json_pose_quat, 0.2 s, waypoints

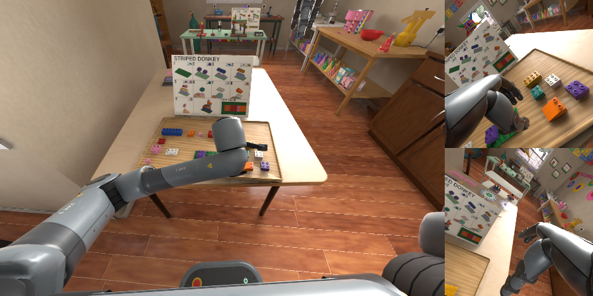R 644 -242 1152, 0 0 -100, 95 -30 0, 96, tips 17 -13 122, 29 106 123, 6 107 125, -18 107 121. L 499 -65 801, 4 -1 -100, -99 15 -4, 38, tips 17 -20 123, 26 -74 125, 6 -74 124, -13 -40 66. Base. Camera 130 -4 1223, 68 -3 -73, -5 -100 0
{"right": {"position": [0.644, -0.242, 1.152], "rotation": [0.000, -0.808, -0.590, 0.000], "gripper": 0.096, "thumb": [0.017, -0.013, 0.122], "index": [0.029, 0.106, 0.123], "middle": [0.006, 0.107, 0.125], "ring": [-0.018, 0.107, 0.121]}, "left": {"position": [0.499, -0.065, 0.801], "rotation": [0.010, -0.651, 0.759, -0.015], "gripper": 0.038, "thumb": [0.017, -0.020, 0.123], "index": [0.026, -0.074, 0.125], "middle": [0.006, -0.074, 0.124], "ring": [-0.013, -0.040, 0.066]}, "base": [0.000, 0.000, 0.000]}

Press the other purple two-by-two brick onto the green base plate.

{"left": {"position": [0.485, -0.116, 0.804], "rotation": [0.010, -0.644, 0.765, -0.015]}}
